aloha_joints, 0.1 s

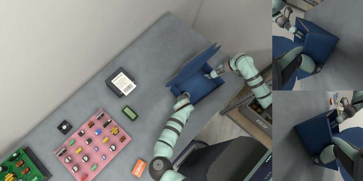R joints 13 20 14 99 82 -100 -61, 471 -315 21, 45 -13 -88, 18 98 -5, 5, tips 11 29 103, 18 46 104, 4 47 105. L joints 66 19 -76 79 61 -49 -8, 493 -90 23, 48 8 -88, 4 99 12, 6, tips 13 -33 102, 18 -51 105, 4 -52 104. Torso joints 292. Base. Camera 393 304 1096, 25 -23 -94, -69 -73 0
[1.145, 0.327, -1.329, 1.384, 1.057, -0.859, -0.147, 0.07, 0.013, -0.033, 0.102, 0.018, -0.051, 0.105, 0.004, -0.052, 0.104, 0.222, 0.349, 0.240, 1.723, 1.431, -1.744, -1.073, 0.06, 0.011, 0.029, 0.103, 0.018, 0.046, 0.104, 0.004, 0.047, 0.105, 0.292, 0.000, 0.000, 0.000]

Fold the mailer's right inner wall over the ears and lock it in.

[1.124, 0.406, -1.329, 1.452, 1.062, -0.858, -0.157, 0.00, 0.015, -0.040, 0.100, 0.017, -0.043, 0.102, 0.004, -0.046, 0.102, 0.211, 0.309, 0.198, 1.760, 1.378, -1.717, -1.054, 0.00, 0.014, 0.044, 0.098, 0.017, 0.038, 0.101, 0.004, 0.044, 0.104, 0.292, 0.000, 0.000, 0.000]
